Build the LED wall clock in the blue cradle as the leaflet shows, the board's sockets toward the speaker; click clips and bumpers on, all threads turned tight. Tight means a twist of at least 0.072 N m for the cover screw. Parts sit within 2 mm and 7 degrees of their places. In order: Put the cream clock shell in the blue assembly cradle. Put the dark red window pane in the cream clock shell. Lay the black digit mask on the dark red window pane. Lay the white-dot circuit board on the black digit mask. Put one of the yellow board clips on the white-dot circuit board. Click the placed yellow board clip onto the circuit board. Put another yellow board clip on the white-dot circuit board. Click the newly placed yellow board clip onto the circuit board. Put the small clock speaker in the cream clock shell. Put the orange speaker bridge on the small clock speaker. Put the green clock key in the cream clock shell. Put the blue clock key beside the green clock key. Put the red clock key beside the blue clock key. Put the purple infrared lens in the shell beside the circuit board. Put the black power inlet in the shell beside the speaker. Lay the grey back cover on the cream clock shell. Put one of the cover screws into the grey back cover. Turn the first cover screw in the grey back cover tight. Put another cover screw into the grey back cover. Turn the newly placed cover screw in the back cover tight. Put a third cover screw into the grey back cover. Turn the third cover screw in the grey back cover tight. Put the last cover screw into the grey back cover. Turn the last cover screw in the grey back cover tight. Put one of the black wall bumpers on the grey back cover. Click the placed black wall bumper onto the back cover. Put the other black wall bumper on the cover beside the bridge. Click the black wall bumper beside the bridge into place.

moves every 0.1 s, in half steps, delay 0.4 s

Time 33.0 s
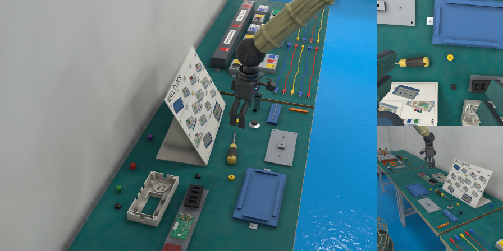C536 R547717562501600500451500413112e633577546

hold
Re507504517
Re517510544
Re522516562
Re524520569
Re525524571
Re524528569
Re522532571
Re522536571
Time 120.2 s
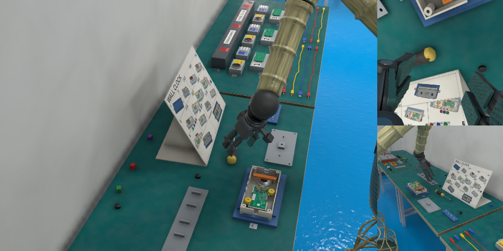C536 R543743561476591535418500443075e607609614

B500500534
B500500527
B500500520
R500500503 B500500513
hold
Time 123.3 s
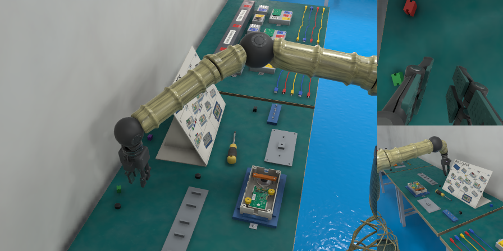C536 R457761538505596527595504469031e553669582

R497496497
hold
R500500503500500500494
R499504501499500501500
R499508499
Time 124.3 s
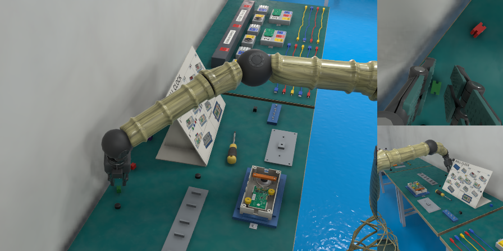C536 R443764540491591540599507508025e551676570

hold
R501500499
R501500499500500500476
hold
hold
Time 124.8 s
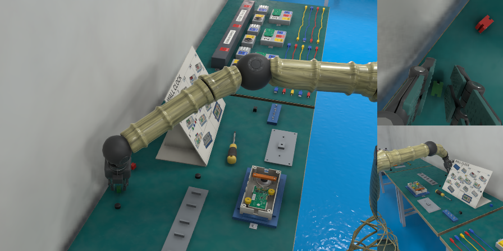C536 R442769540490591540599508508025e550678569

R500500500
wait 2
R507486498
R521470497500502500500
R552448496500506500500e510438546
R585440492500510497500e521418564
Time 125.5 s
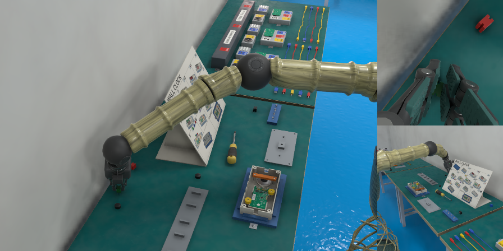C536 R442769540490591540599507508013e550678568

R613452488498512496500e524420569
R630476487500514494500e526432566
R637492485500514494500e525444557
R637498485498516493500e524454551
R637500485498516493500e524460545
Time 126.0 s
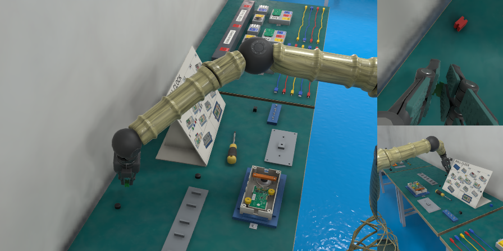C536 R450761539490591541600508505013e553666578

R637500485501516493500e524464540
R638502486501516493500e522468536
R637502485498516493500e522470533
R637500485498516493500e520474529
R637500485500516494500e518478524
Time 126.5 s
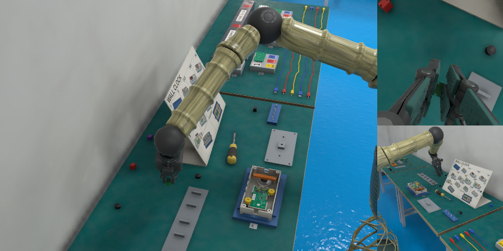C536 R489756535498591541600506492013e560649594

R632502487500514494500e515482519
R622502486500514494500e512484516
R593502489500512494500e508490509
R558502492e505496507
R527502497500504497500
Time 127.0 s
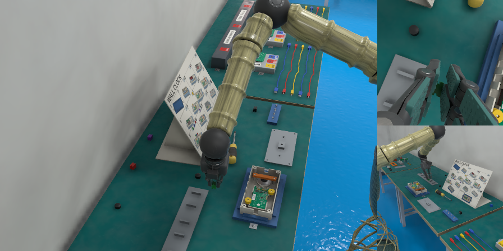C536 R526757532507591540598502478013e566641602

hold
hold
hold
R501502501500496500500
R504506504
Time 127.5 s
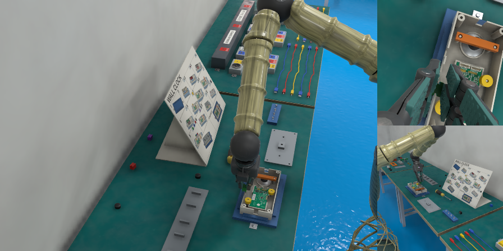C536 R547757530512591539596500471013e568638604

R503508503500496500500
R503508500
R501508499
R500506500
R500504500
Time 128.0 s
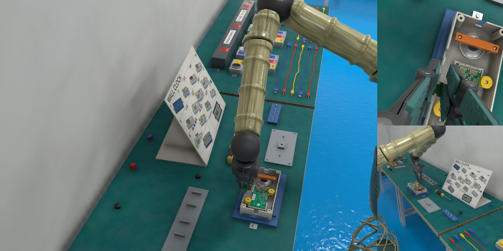C536 R548758530512591539596499472013e568638605

hold
hold
hold
R500502500
R500506500
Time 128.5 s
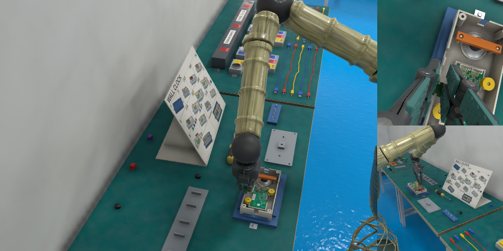C536 R548759530512591539596499473013e568639604

R500512500
R500514500
R500512500
R500508500499500501510
R500504500499500501509e499508504
Re499506504
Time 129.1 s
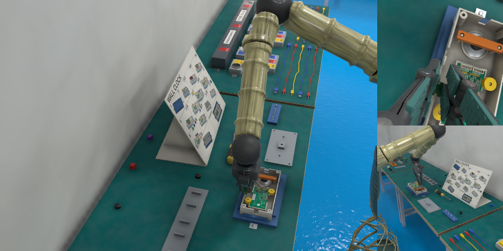C536 R548761530512591539596499473013e567640604

hold
hold
hold
hold
hold
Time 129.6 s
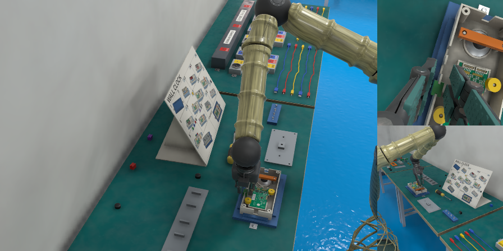C536 R548763531511591539596500473022e567642604

hold
R501496499
R501486499
R502476504500502500500
R503476524503510500500e516486525
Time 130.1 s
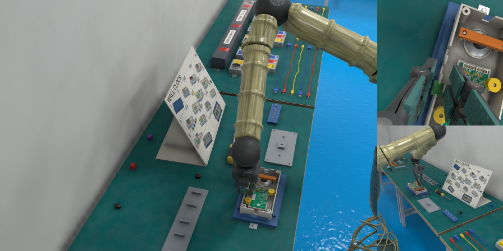C536 R548763530511591539596500473022e567642604

R504482549503520500514e524492545
R508492585501534499500e538496571
R511498617503546497500e552498595
R512498631503552497500e563500604
R512498634503554497500e568504601
